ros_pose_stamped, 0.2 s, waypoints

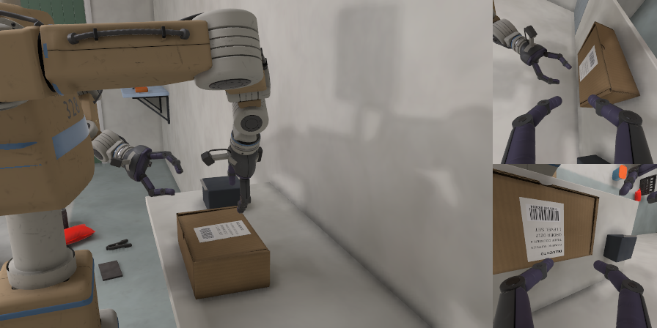R 418 21 160, 1 50 -87, 1 87 50, 63, tips 0 -42 147, 0 38 147. L 296 156 160, 65 -71 -26, -38 0 -93, 40, tips 0 29 146, 0 -28 146. Base. Camera 164 -878 509, 28 91 -29, 95 -30 -1
right_pose: {position: {x: 0.4176, y: 0.0209, z: 0.1600}, orientation: {x: 0.006, y: 0.966, z: 0.257, w: 0.006}}
right_gripper: {position: 0.0632}
right_thumb: {thumb_x: 0.0000, thumb_y: -0.0421, thumb_z: 0.1465}
right_index: {index_x: 0.0000, index_y: 0.0377, index_z: 0.1466}
left_pose: {position: {x: 0.2959, y: 0.1562, z: 0.1599}, orientation: {x: -0.389, y: 0.693, z: -0.592, w: 0.137}}
left_gripper: {position: 0.0403}
left_thumb: {thumb_x: 0.0000, thumb_y: 0.0288, thumb_z: 0.1458}
left_index: {index_x: 0.0000, index_y: -0.0281, index_z: 0.1463}
base: {forward: 0.0000, left: 0.0000, turn_left: 0.000}

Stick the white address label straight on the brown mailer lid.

right_pose: {position: {x: 0.4103, y: -0.0009, z: 0.1857}, orientation: {x: 0.006, y: 0.966, z: 0.258, w: 0.003}}
right_gripper: {position: 0.0599}
right_thumb: {thumb_x: 0.0000, thumb_y: -0.0386, thumb_z: 0.1460}
right_index: {index_x: 0.0000, index_y: 0.0380, index_z: 0.1466}
left_pose: {position: {x: 0.2958, y: 0.1561, z: 0.1594}, orientation: {x: -0.389, y: 0.693, z: -0.592, w: 0.136}}
left_gripper: {position: 0.0404}
left_thumb: {thumb_x: 0.0000, thumb_y: 0.0289, thumb_z: 0.1457}
left_index: {index_x: 0.0000, index_y: -0.0281, index_z: 0.1462}
